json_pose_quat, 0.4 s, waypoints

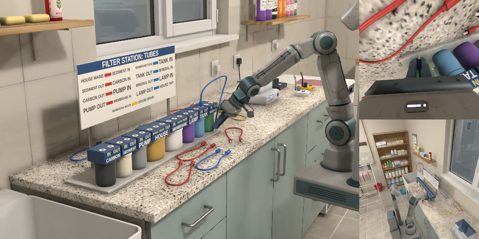R 493 316 941, 55 32 -77, -15 95 28, 13. Base. Camera -689 1969 1523, 62 -74 -26, -77 -64 -2
{"arm": {"position": [0.493, 0.316, 0.941], "rotation": [0.296, -0.030, 0.941, 0.160], "gripper": 0.013}, "base": [0.000, 0.000, 0.000]}

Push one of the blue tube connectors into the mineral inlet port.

{"arm": {"position": [0.468, 0.322, 1.047], "rotation": [0.300, -0.047, 0.947, 0.102], "gripper": 0.000}}
